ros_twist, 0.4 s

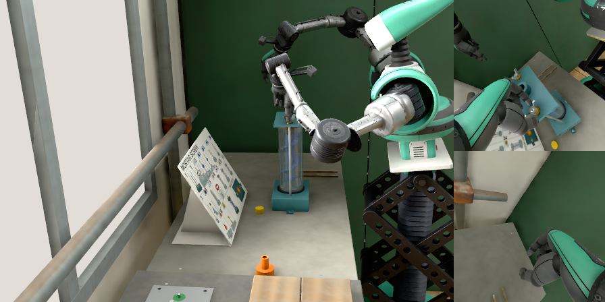R 519 -201 402, 1 0 -100, 68 -73 0, 16, tips 15 25 125, 15 69 125, 6 44 74, -10 40 66, -21 39 59. L 401 106 340, -1 0 -100, 2 100 0, 13, tips 15 -28 124, 15 -67 125, 7 -44 74, -10 -40 66, -21 -39 59. Base. Camera 165 1783 795, 25 -91 -32, -97 -25 -5

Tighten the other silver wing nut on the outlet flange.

right_twist: {linear: {x: 0.000, y: 0.000, z: 0.000}, angular: {x: 0.00, y: 0.00, z: 0.00}}
right_gripper: {position: 0.016}
right_thumb: {thumb_x: 0.000, thumb_y: 0.000, thumb_z: 0.000}
right_index: {index_x: 0.000, index_y: 0.000, index_z: 0.000}
right_middle: {middle_x: 0.000, middle_y: 0.000, middle_z: 0.000}
right_ring: {ring_x: 0.000, ring_y: 0.000, ring_z: 0.000}
right_little: {little_x: 0.000, little_y: 0.000, little_z: 0.000}
left_twist: {linear: {x: -0.001, y: -0.002, z: -0.002}, angular: {x: 0.00, y: 0.00, z: 0.01}}
left_gripper: {position: 0.007}
left_thumb: {thumb_x: 0.001, thumb_y: -0.001, thumb_z: 0.002}
left_index: {index_x: 0.000, index_y: 0.002, index_z: 0.002}
left_middle: {middle_x: 0.000, middle_y: 0.000, middle_z: -0.001}
left_ring: {ring_x: 0.000, ring_y: 0.000, ring_z: 0.000}
left_little: {little_x: 0.000, little_y: -0.002, little_z: 0.002}
cmd_vel: {linear: {x: 0.000, y: 0.000}, angular: {z: 0.000}}
